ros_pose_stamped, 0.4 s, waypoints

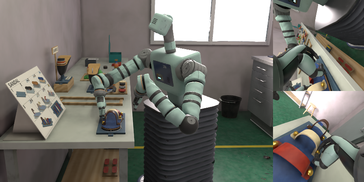R 521 48 28, -9 4 -99, 46 89 -1, 3, tips 15 27 90, 16 48 92, 5 37 58. L 364 91 68, 30 -15 -94, 46 89 0, 11, tips 15 -23 90, 14 -56 92, 5 -37 62. Base. Camera 1001 1307 548, -45 -85 -27, -88 47 1
right_pose: {position: {x: 0.5206, y: 0.0483, z: 0.0283}, orientation: {x: -0.235, y: -0.971, z: -0.008, w: 0.051}}
right_gripper: {position: 0.0029}
right_thumb: {thumb_x: 0.0146, thumb_y: 0.0270, thumb_z: 0.0901}
right_index: {index_x: 0.0159, index_y: 0.0484, index_z: 0.0920}
right_middle: {middle_x: 0.0054, middle_y: 0.0367, middle_z: 0.0576}
left_pose: {position: {x: 0.3643, y: 0.0915, z: 0.0682}, orientation: {x: 0.231, y: 0.958, z: -0.040, w: 0.167}}
left_gripper: {position: 0.0111}
left_thumb: {thumb_x: 0.0145, thumb_y: -0.0227, thumb_z: 0.0905}
left_index: {index_x: 0.0143, index_y: -0.0560, index_z: 0.0919}
left_middle: {middle_x: 0.0054, middle_y: -0.0369, middle_z: 0.0622}
base: {forward: 0.0000, left: 0.0000, turn_left: 0.000}

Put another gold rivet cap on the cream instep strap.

right_pose: {position: {x: 0.5205, y: 0.0482, z: 0.0279}, orientation: {x: -0.235, y: -0.971, z: -0.009, w: 0.051}}
right_gripper: {position: 0.0083}
right_thumb: {thumb_x: 0.0146, thumb_y: 0.0238, thumb_z: 0.0901}
right_index: {index_x: 0.0158, index_y: 0.0524, index_z: 0.0921}
right_middle: {middle_x: 0.0054, middle_y: 0.0367, middle_z: 0.0575}
left_pose: {position: {x: 0.3644, y: 0.0913, z: 0.0683}, orientation: {x: 0.231, y: 0.958, z: -0.039, w: 0.167}}
left_gripper: {position: 0.0113}
left_thumb: {thumb_x: 0.0147, thumb_y: -0.0220, thumb_z: 0.0906}
left_index: {index_x: 0.0142, index_y: -0.0561, index_z: 0.0914}
left_middle: {middle_x: 0.0054, middle_y: -0.0370, middle_z: 0.0618}
base: {forward: -0.0001, left: 0.0000, turn_left: 0.000}
